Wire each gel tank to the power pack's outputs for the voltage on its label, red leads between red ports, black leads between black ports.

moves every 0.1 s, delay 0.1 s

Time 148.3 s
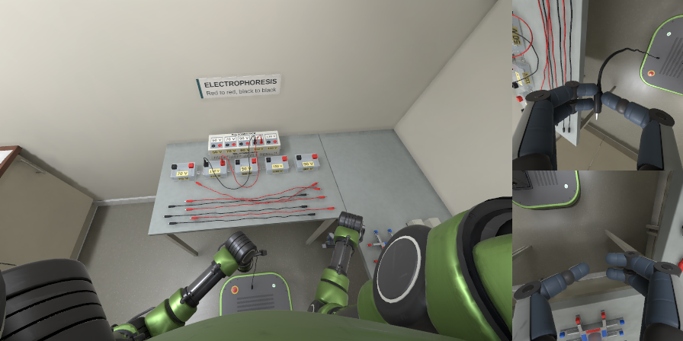C557 R588729293499599514491486599020t500481630i512518631m488518631e545654230 L488712290494588547512548413006t500513629i512491630m488489630e427653220

hold
hold
hold
hold
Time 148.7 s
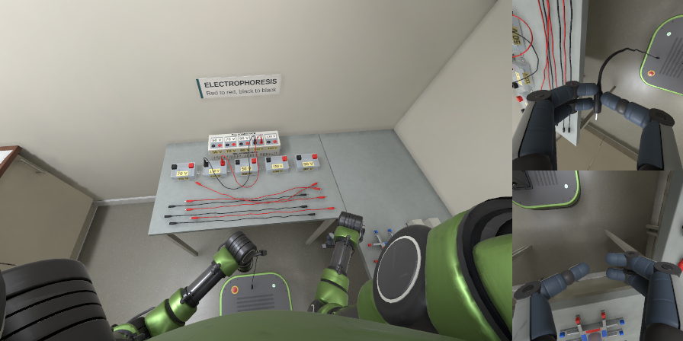C557 R588729293499599514491486599020t500481630i512518631m488518631e545654230 L488712290494588547512548413005t500513629i512492631m488489631e427653220

L500496500502501501500
L501492501505501501500
L502489501506501501500
L502489501507501501500
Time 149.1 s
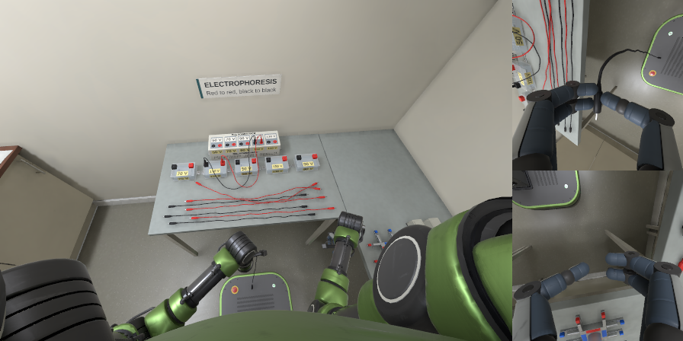C557 R588729293499599514491486599020t500481630i512518631m488518631e545654230 L488711291493587549511550414005t500513629i512492631m488489631e426653220

L502489501507501501500
L501489501507501501500i500502498m500503498
L502489501507501500500
L502488501507501500500
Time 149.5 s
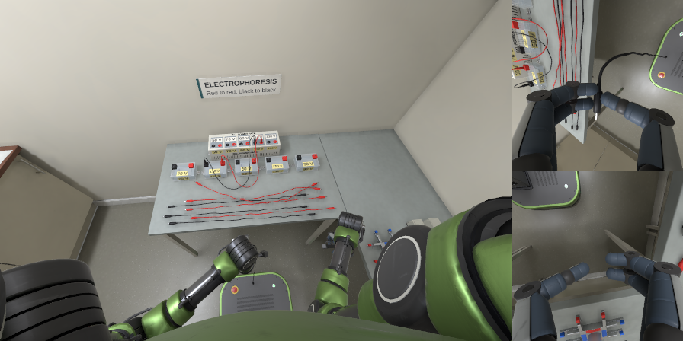C557 R588729293499599514491486599020t500481630i512518631m488518631e545654230 L489708291493582556510557418005t500513629i512492631m488489631e424652220

L502489501507501501500
L501489501507501501500
L502489501507501501500
L502488501508501501500
